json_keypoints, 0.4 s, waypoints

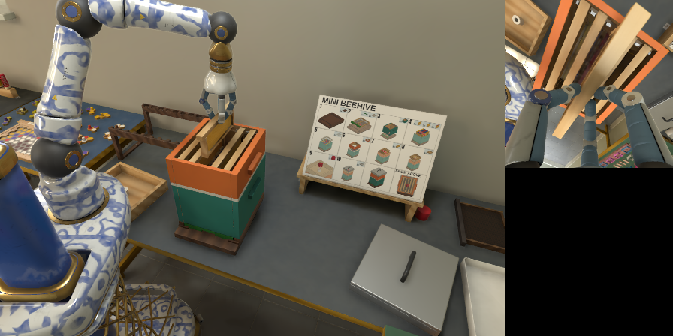R 235 -394 413, 4 9 -100, -35 -93 -9, 18, tips 0 -21 147, 12 10 145, -11 9 144. Base. Camera -601 -478 884, 78 -1 -62, -1 -100 0
{"arm": {"points": [230.3, -404.5, 532.9, 241.5, -376.4, 415.3, 228.2, -411.9, 411.7], "thumb": [0.0, -21.5, 146.6], "index": [11.6, 9.6, 144.5], "middle": [-11.1, 9.5, 144.3]}, "base": [0.0, 0.0, 0.000]}

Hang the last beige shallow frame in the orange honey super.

{"arm": {"points": [230.1, -408.8, 482.7, 240.6, -383.8, 365.2, 232.5, -405.3, 362.2], "thumb": [0.0, -12.1, 143.3], "index": [6.9, 4.4, 141.6], "middle": [-6.4, 3.4, 140.8]}}
